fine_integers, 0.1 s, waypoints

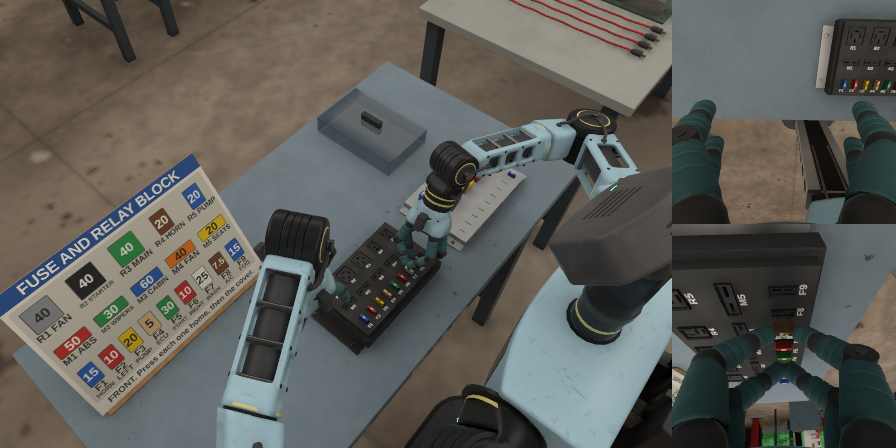R 368 -81 87, -3 46 -89, -100 1 4, 13, tips 18 -14 130, 19 15 131, -19 5 128, -19 -5 128. L 379 202 254, 0 0 -100, 0 -100 0, 112, tips 19 66 131, 19 -66 131, -19 -66 131, -19 66 131. Base. Camera 96 441 1026, 39 -42 -82, -75 -66 -2
36765,-8114,8747,-19524,19898,5152,1276,1843,-1419,13007,1857,1477,13055,-1857,528,12775,-1857,-526,12779,37889,20218,25392,-31412,-13,28,11170,1856,6611,13104,1857,-6604,13106,-1857,-6605,13106,-1857,6614,13101,0,0,0

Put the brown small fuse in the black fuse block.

36821,-8115,8365,-19521,19903,5154,0,1843,931,11811,1857,-2151,10707,-1857,-2009,10935,-1857,2062,10939,37889,20124,25408,-31412,-13,12,11170,1856,6610,13104,1857,-6604,13106,-1857,-6605,13106,-1857,6614,13101,4,-9,3
